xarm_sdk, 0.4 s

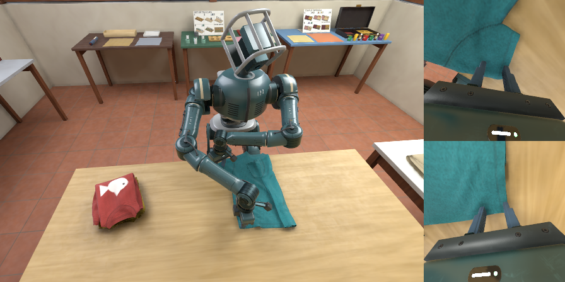R 564 -93 22, 1 0 -100, 100 1 1, 38. L 267 -144 22, 0 1 -100, 43 -90 -1, 36. Base. Camera 908 -269 842, -71 9 -70, 12 99 1
right.set_servo_cartesian([564.1, -92.7, 22.0, 179.7, -0.2, 90.6])
right.set_gripper_position(292)
left.set_servo_cartesian([266.8, -144.2, 22.2, -179.7, -0.1, 25.7])
left.set_gripper_position(281)
base.move(0.0, 0.0, 0.0)

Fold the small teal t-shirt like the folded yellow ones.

right.set_servo_cartesian([564.4, -93.0, 13.2, 179.6, -0.3, 90.6])
left.set_servo_cartesian([267.0, -144.1, 12.7, -179.8, -0.1, 25.8])
